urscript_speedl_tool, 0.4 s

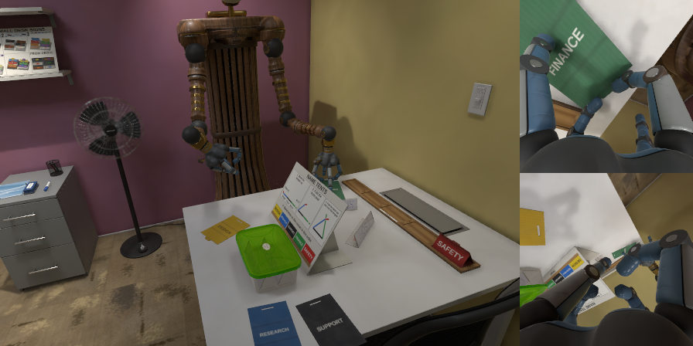R -151 613 1350, 63 76 18, 70 -65 29, 15, tips 0 0 179, 34 0 132, 0 35 132, -34 0 132. L 345 797 1561, 0 100 -5, -100 0 5, 30, tips 0 26 161, 117 0 176, 0 -24 160, -115 0 177. Base. Camera 814, -2 42 91, 100 5 0

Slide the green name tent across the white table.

speedl(in_tool([0.001, 0.000, -0.001, 0.00, 0.00, 0.00]), a=5) # right
rq_move(236) # right
set_thumb([0.000, 0.000, 0.000]) # right
set_index([0.000, 0.000, 0.000]) # right
set_middle([0.000, 0.000, 0.000]) # right
set_ring([0.000, 0.000, 0.000]) # right
speedl(in_tool([0.001, 0.000, -0.035, 0.00, -0.10, 0.00]), a=5) # left
rq_move(236) # left
set_thumb([0.000, 0.002, 0.002]) # left
set_index([0.005, 0.000, -0.001]) # left
set_middle([0.000, -0.002, 0.001]) # left
set_ring([-0.007, 0.000, -0.005]) # left
set_base([0.000, 0.000, 0.000])
